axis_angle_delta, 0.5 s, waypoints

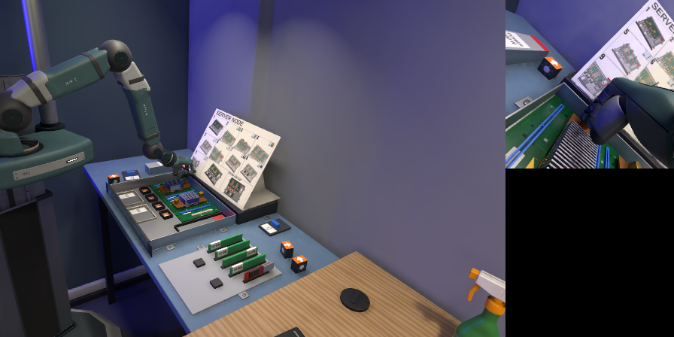R 206 570 890, 7 25 -97, 28 92 26, 0, tips 21 43 81, 19 39 121, 6 44 75. Base. Camera 1090 -452 1548, -44 80 -40, 85 52 9

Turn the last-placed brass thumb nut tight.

position: -0.4 0.1 1.5; rotation: -0.08 -0.34 0.94 1.3; thumb: 0.1 0.2 -0.1; index: -0.3 1.1 0.4; middle: 0.0 0.0 0.0
base: 0.0 0.0 -0.2
